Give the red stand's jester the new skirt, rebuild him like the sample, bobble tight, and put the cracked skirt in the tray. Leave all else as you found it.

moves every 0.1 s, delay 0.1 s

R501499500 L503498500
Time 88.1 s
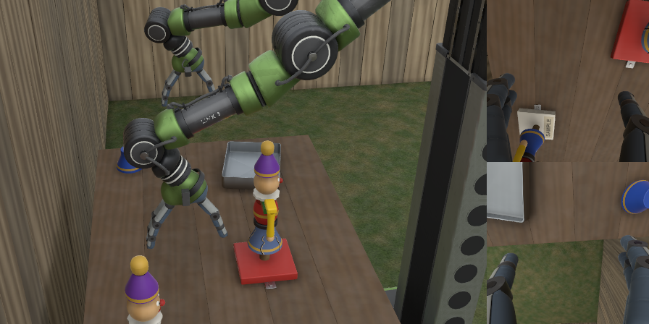C531 R462699673500600500401500484126t500425646i512574647m488574647e525615654 L470699512500600500599500516126t500575645i512426647m488426647e527600522

R501496500 L503495500e497494500
R501490500e497489500 L503489500e498488500
R502483499e497483500 L503483500e498483500
R502482499e497481500 L503481500e498480500
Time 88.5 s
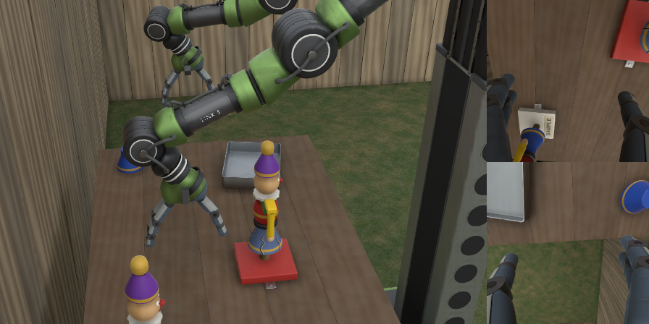C531 R461697673500600500401500484126t500425646i512574647m488574647e525614654 L470698512500600500599500516126t500575645i512426647m488426647e527599522

R502487499e497485500 L503486500e497484499
Re496491500 Le497490499
L503497500
hold
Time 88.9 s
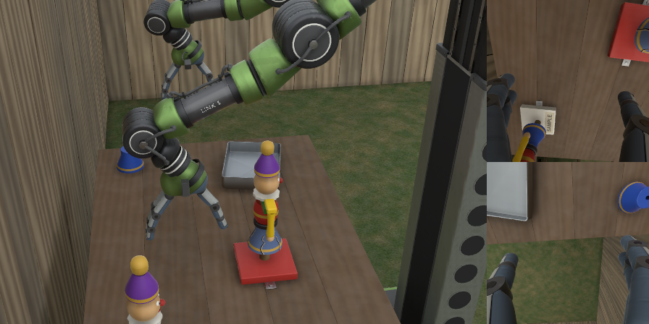C531 R462694673500600500401500484126t500425646i512574647m488574647e525610654 L470694512500600500599500516126t500575645i512426647m488426647e527595522

hold
hold
R501499494500496501500t500502500i500498500m500498500 L503500500504498502500t500497500i500503500m500503500
R500499485501492501500t500511500i500489500m500489500 L504503501510495504500t500489500i500511500m500511500
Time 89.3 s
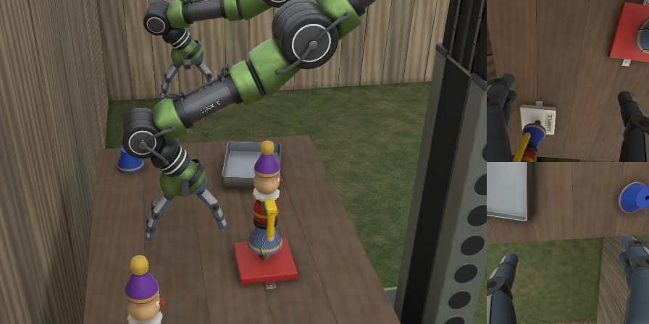C531 R461694673500600500401500483126t500425646i512574647m488574647e525610654 L470694512500600500599500517126t500575645i512426647m488426647e527595522

R499499469501483501500t500512500i500488500m500488500 L504506504519491508500t500488500i500512500m500512500
R498498454501475502500t500511500i500489500m500489500 L504507508528488512500t500489500i500511500m500511500
R499495441500467503500t500510499i500490499m500490499 L505504513533485516500t500489500i500511500m500511500
R500491433499462503500t500511500i500489500m500489500 L505498517536484519500t500489500i500511500m500511500
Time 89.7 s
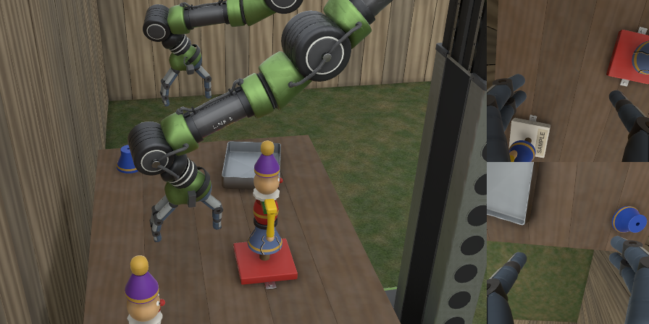C531 R460694662498600501407499463106t500438646i512561647m488561647e527612649 L471697515490597523596504527106t500562646i512439647m488439647e532599517

R503485431499461503500t500511500i500489500m500489500 L507488522536484521500t500489500i500511500m500511500
R505481432498461504500t500512500i500488500m500488500 L507479526537485522500t500493500i500504500m500504500
R507476434497462504500t500511500i500489500m500489500 L509470528536486523500t500491500i500507500m500507500
R508473436496463504500t500511500i500489500m500489500 L510463529536486524500t500498500i500503500m500503500
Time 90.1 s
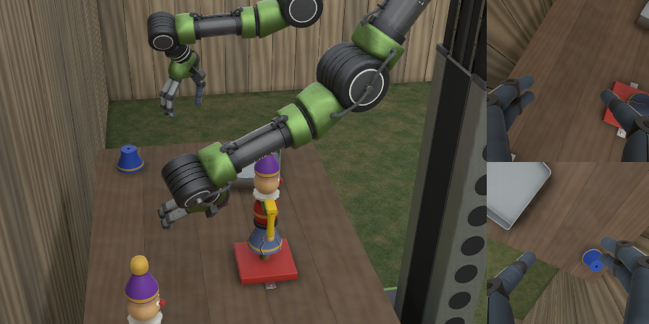C531 R460689638495600498434495425080t500451646i512547647m488547647e536617638 L472692523462574556587509548084t500551646i512449647m488449647e548612514

R509469437496464503500t500511500i500488500m500488500 L513455528536486524500i500501500m500501500
R510467438497466503500t500512500i500488500m500488500 L515450526536487524500t500485499i500511500m500511500
R512465439497467504500t500512500i500488500m500488500 L517449521534488522500t500499500i500502500m500502500
R512464440497468504500i500493500m500493500 L518452516531489520500t500491499i500508499m500508499
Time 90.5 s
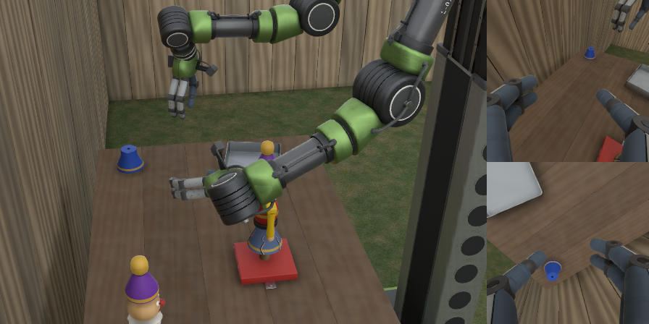C531 R463678616493599491471490405053t500464646i512534647m488534647e544621632 L475676533437533570576508565069t500542646i512456647m488456647e566622517

R513464441497469504500t500510498i500492499m500492499 L515462510524491515500t500507500i500497500m500497500
R513463441497470504500t500504500i500497500m500497500 L511474507517494511500
R513464440498472505500t500509497i500492498m500492498 L506486504510497506500
R513464441498473505500t500519494i500484496m500484496
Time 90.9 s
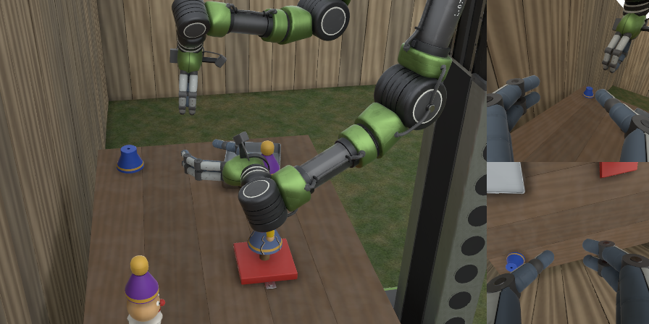C531 R467666595492599486508486401036t500474645i512527647m488527647e548622626 L479663536427502568568501573073t500546646i512456647m488456647e577626522

R514466442498474506500t500504499i500497499m500497499
R514468446498476505500t500494502i500503501m500503501
R512475457498482504500
R509483470498488503500
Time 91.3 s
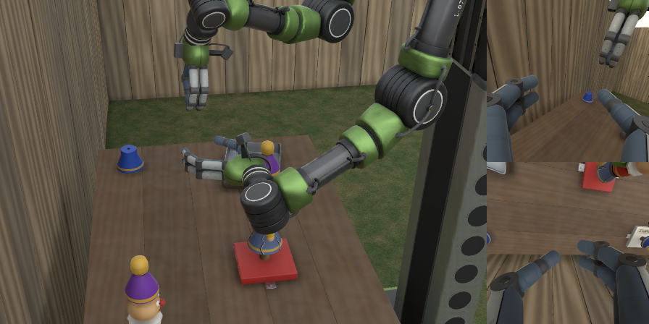C531 R471654575491598482538487408026t500479644i512522645m488522645e550621620 L479663536426499568568500574075t500547646i512455647m488455647e578626522

R505491485 L501499501
R503496494499497501500
hold
hold
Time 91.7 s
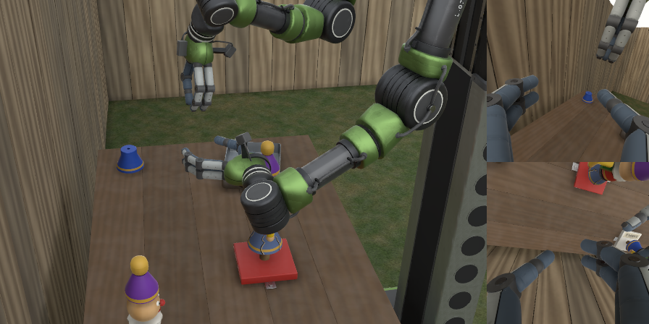C531 R473651569490597480545486412034t500474645i512524646m488524646e550620617 L480662536426500568568500574075t500547646i512455647m488455647e578626522

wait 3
R502499502 L502498502
R502499503
hold
hold
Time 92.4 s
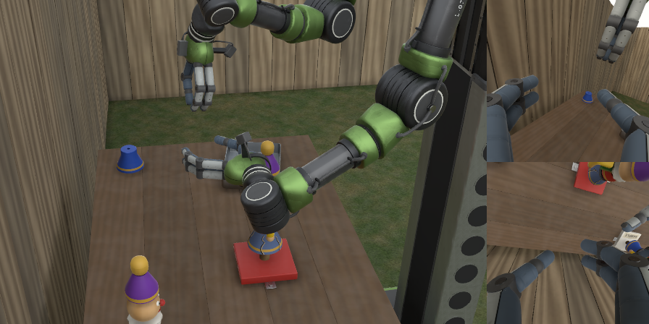C531 R473651569490597480545486412034t500474645i512524646m488524646e550620617 L480662536426500568568500574075t500547646i512455647m488455647e578626523

R501499501
hold
hold
B495505500
B486515499
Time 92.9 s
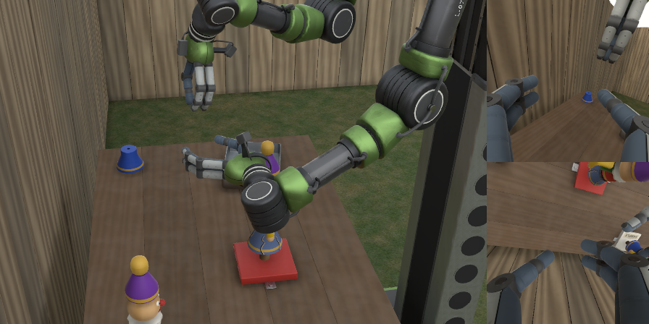C531 R473651569490597480545486412034t500474645i512524646m488524646e550620618 L480662536426500568568500574075t500547646i512455647m488455647e578626523

B475526498
B466534497
B460540497
L505498497 B456544497
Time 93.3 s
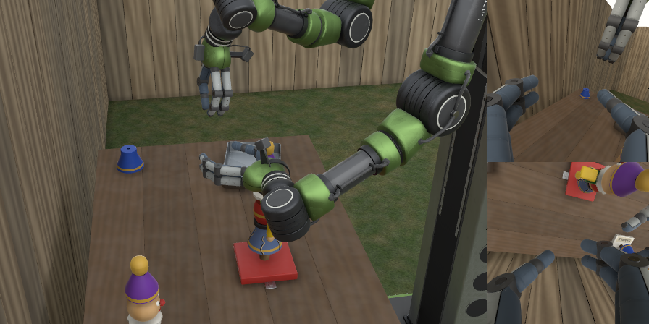C531 R485651562491597479545486412034t500474645i512524646m488524646e561621611 L492662528427500568568500573075t500547646i512455647m488455647e589626515

B456545497
B459542497
B466536498
B473527498
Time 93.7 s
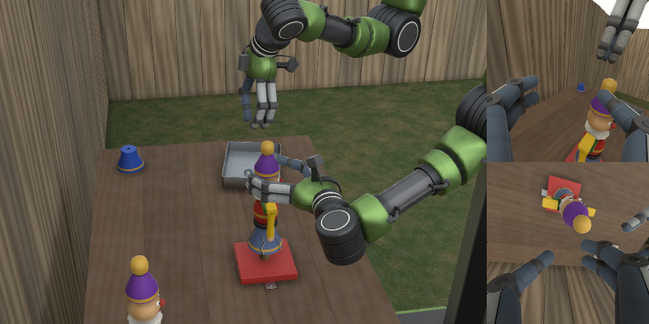C531 R507651546490597480544487411034t500474645i512524646m488524646e582620596 L513662513427499569569500573075t500547646i512455647m488455647e608626500

B483517499
B492507499
hold
hold
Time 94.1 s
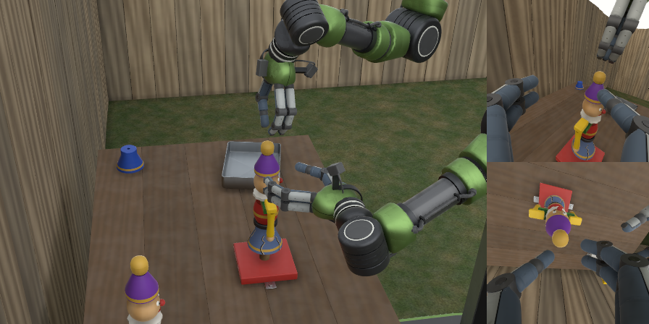C531 R514651542490597480544486411034t500474645i512525646m488525646e591620589 L520662508427499569569500573075t500547646i512455647m488455647e617626493

hold
hold
hold
hold
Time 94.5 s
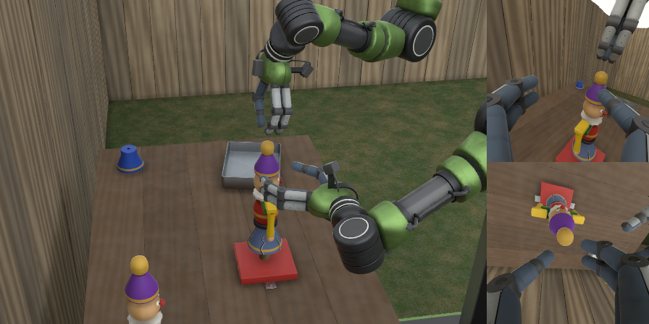C531 R512651543490597480544486411034t500474645i512525646m488525646e591620589 L518662509428500569569500572075t500547646i512455647m488455647e617626494

hold
hold
hold
hold
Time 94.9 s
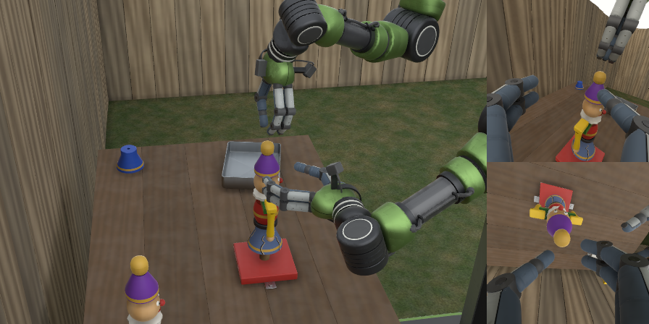C531 R513651542490597480544486411034t500474645i512525646m488525646e591620589 L519662509428499569569500572075t500547646i512455647m488455647e617626494

hold
hold
R502503501500503500500
R501508501500506500500
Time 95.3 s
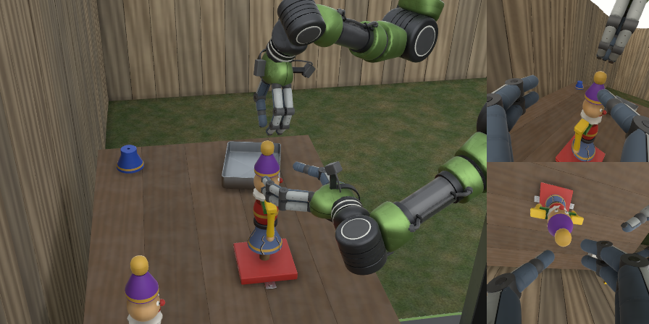C531 R513651542490597480544486411034t500474645i512525646m488525646e591620589 L519662509428500569569500572075t500547646i512455647m488455647e617626494

R500515502500511500500
R500521502500515500500
R500523501500516500500
R500521501500514500500t500503500i500497500m500497500
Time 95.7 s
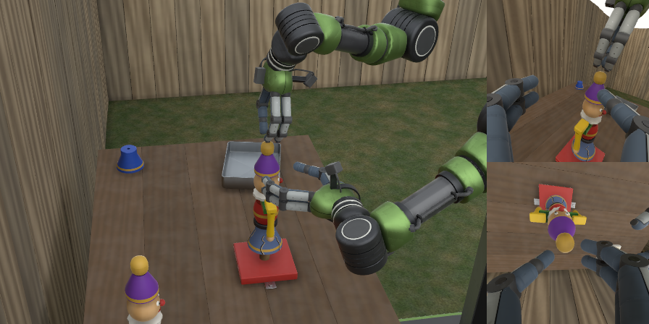C531 R513657543488597482531486406034t500474645i512525646m488525646e591620589 L519662509428500569569500572075t500547646i512455647m488455647e617626494

R501517501500511500500t500509500i500496500m500496500
R501513501500508500500t500504500
R502508501t500504500i500496500m500496500
Rt500499500i500496500m500496500
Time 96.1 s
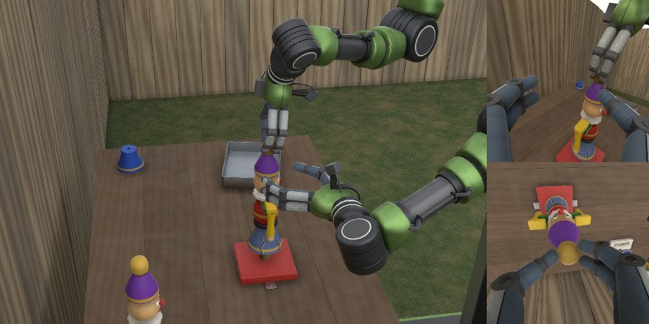C531 R512663543485598483519486403025t500479645i512521646m488521646e591620588 L519662509428500569569500572075t500547646i512455647m488455647e617626494

Ri500496500m500496500
R501500501500498500500i500496500m500499500
R500500501500487500500t500513496i500493498m500493498
R499500502500472500500t500521492i500487495m500486495
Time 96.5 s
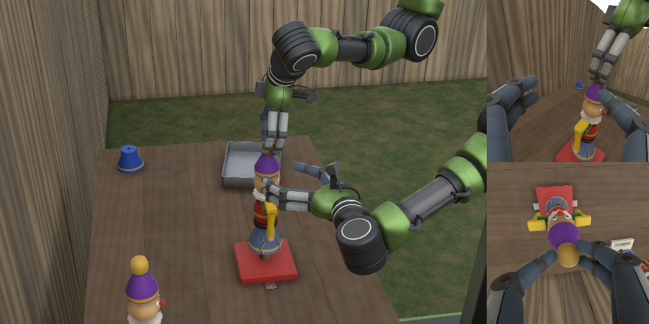C531 R512663542486598483520486403023t500478645i512517646m488519646e591620588 L519662509428500569569500572075t500547646i512455647m488455647e617626494

R499499502500454500500t500522491i500487494m500485494
R499499501499440500500t500521490i500485493m500484493
R499498500499431501500t500522490i500484493m500482493
R499498500499427501500t500524488i500482492m500481492
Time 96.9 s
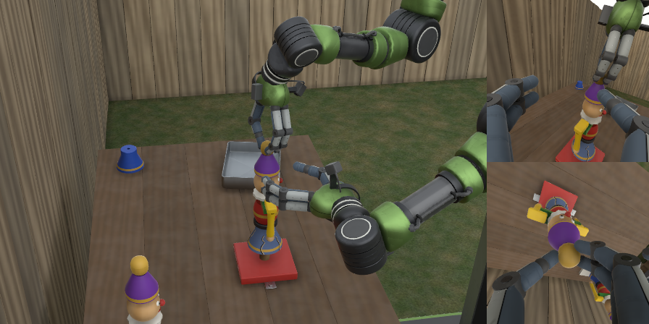C531 R512664543497598478567485427018t500482644i512516645m488517646e593622592 L519662509428500569569500572075t500547646i512455647m488455647e617626494

R499498499499427501500t500526487i500480492m500479491
R500498499499429501500
R500498499499438501500
R500498499499451501500t500520491i500485494m500484494
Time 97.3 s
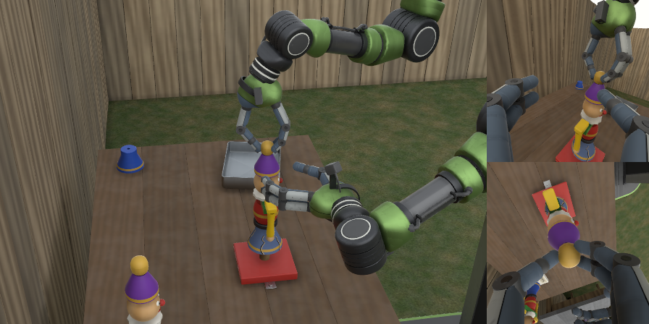C531 R511664542515597483599485503018t500482644i512516646m488517646e594623596 L519662509428500569569500572075t500547646i512455647m488455647e617626494

R501498499499471501500t500507497i500495498m500494498
R501498500499492500500t500499500i500501500m500501500
R502498501499522500500t500498500i500502500m500502500
R503499502500548500500t500497500i500503500m500503500
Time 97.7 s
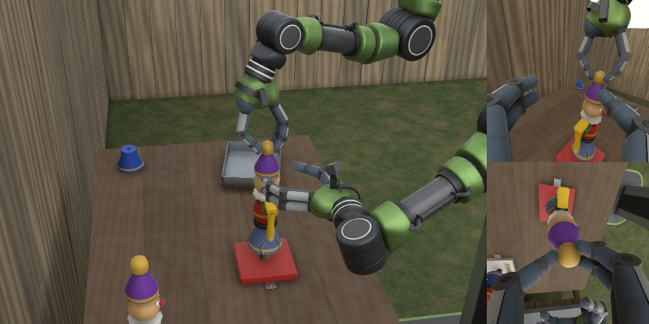C531 R511663542519598488593486533021t500480644i512518646m488519646e592622597 L519662509428500569569500572075t500547646i512455647m488455647e617626494

R504499503500566500500t500497500i500504500m500504500
R503500503500573500500t500495500i500507500m500505500
R503499502500574501500t500494500
R502499501500574501500t500497501i500497500m500496500
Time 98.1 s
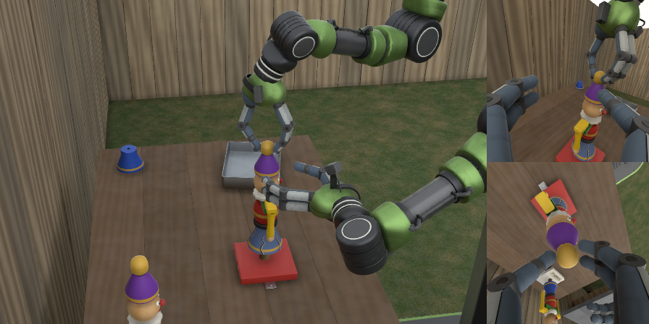C531 R512663543506597478591485461030t500476645i512523646m488523646e595623596 L519662509428500569569500572075t500547646i512455647m488455647e617626494

R502499500501573501500t500498501i500496501m500496501
R502499500501568500500t500498501i500495501
R502499500501547500500i500496500m500495500
R501499501500519500500t500501500i500499500m500499500
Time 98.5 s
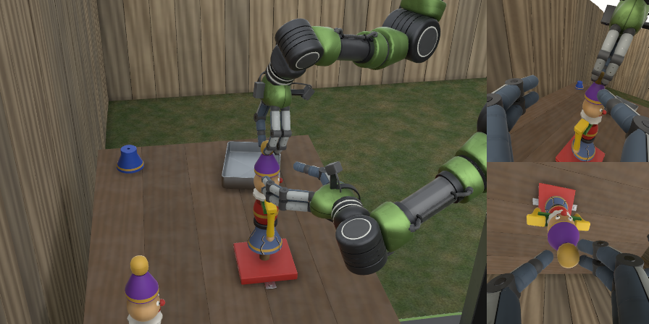C531 R512663543487597481532486406031t500472645i512520647m488520647e593621590 L519662509428500569569500572075t500547646i512455647m488455647e617626494

R500500502500481500500t500510498i500493498m500493498
R499499502500452500500t500522492i500485494m500484494
R499499502500433500500t500532485i500476489m500475489
R499499502500427500500t500529484i500476488m500475488
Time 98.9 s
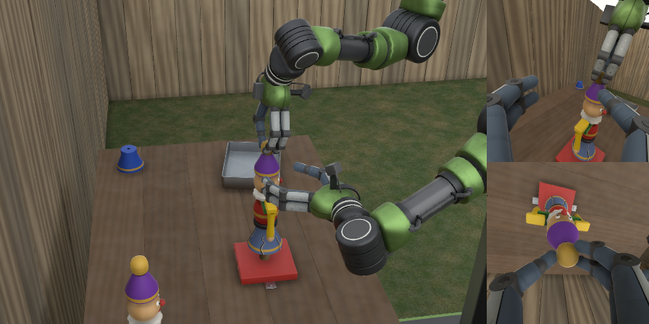C531 R512663542492598479551486415019t500480644i512516646m488515646e593621591 L519662509428500569569500572075t500547646i512455647m488455647e617626494

R498498501499425500500t500529485i500475488m500475487
R499498501499425501500t500528486m500475488
R499498500499426501500
R499498500499432502500t500521490i500481492m500480491
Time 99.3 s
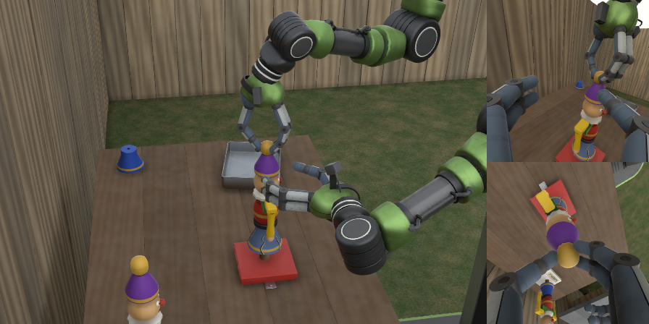C531 R512664542512597481598485485017t500481643i512515645m488515646e594623596 L519662509428500569569500572075t500547646i512455647m488455647e617626494

R499497500499453501500t500508498i500494498m500493498
R499497501498481501500t500499500i500501500m500501500
R500498502499518501500t500498500i500502500m500502500
R502499503499548501500t500497500i500503500m500503500
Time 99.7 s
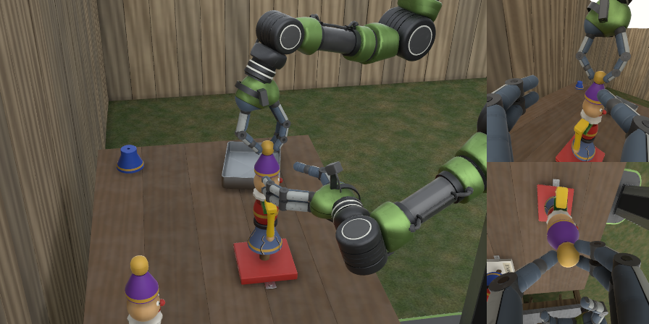C531 R512663542519597488593486533021t500480643i512517646m488517646e592622596 L519662509428500569569500572075t500547646i512455647m488455647e617626494

R503499503500566500500t500497500
R503499502500572500500i500502500m500501499
R502499501500574501500
R502499500500574501500t500500502i500498501m500497500
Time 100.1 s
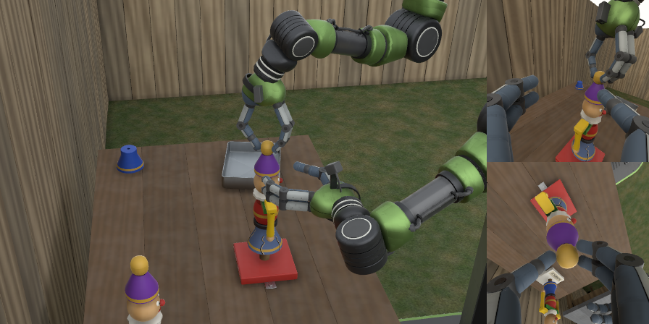C531 R512663543507597478591485461026t500476643i512519646m488519646e595623596 L519662509428500569569500572075t500547646i512455647m488455647e617626494

R502499500501574501500t500507502i500497501
R502499500501568500500
R502499501501546500500t500503499i500497499m500497499
R501499501500518500500t500514493i500487494m500486494
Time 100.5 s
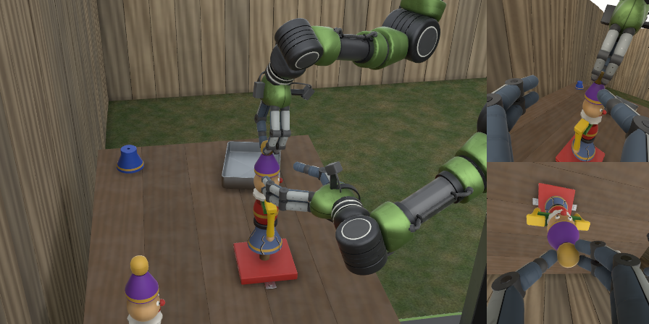C531 R512663543487597481531486406022t500479646i512517647m488518647e592621590 L519662509428500569569500572075t500547646i512455647m488455647e617626494

R500499502500481500500t500524487i500479490m500478490
R499499502500452500500t500522488i500481491
R499498502500434500500t500525487i500479491m500478490
R499498501500428500500t500525486i500478489m500477489
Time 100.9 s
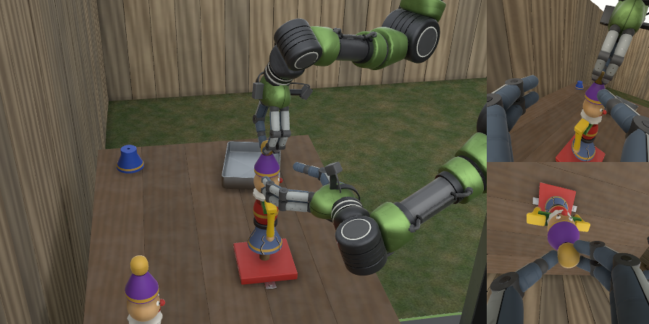C531 R512664542493598479552486416018t500481643i512515645m488516645e593621591 L519662509428500569569500572075t500547646i512455647m488455647e617626494

R498498501499426501500t500528486i500475489m500474488
R498497500499426501500
R499497500499426501500
R499497499499432501500t500522490i500481492m500480492
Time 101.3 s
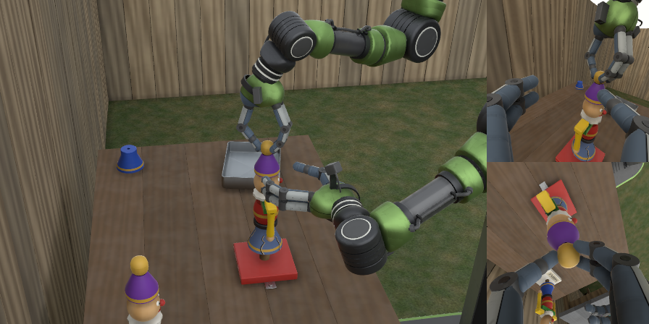C531 R512663542512597481598485485017t500481643i512515645m488516646e595623596 L519662509428500569569500572075t500547646i512455647m488455647e617626494

R499498500498453501500t500508497i500494498m500493498
R500498500498478501500t500499500i500501500m500501500
Rt500498500i500502500m500502500
Rt500497500i500503499m500503499
